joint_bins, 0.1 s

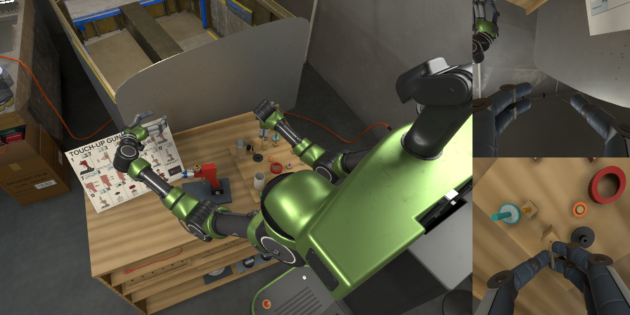R joints -12 28 77 -33 -82 -125, 671 -157 991, 0 1 -100, -70 71 0, 0, tips 0 -8 145, 12 9 147, -12 3 145. L joints 23 38 70 67 -53 -154, 792 284 1248, 42 -90 -11, 91 42 -4, 51, tips 0 34 145, 12 -33 146, -12 -34 146. Torso joints 736. Base. Camera -84 457 2066, 52 -32 -79, -53 -85 -1

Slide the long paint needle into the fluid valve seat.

128 129 134 128 122 124 0 128 128 128 128 128 128 128 128 128 128 128 128 128 128 128 102 128 128 128 128 128 128 128 128 128 128 128 128 128
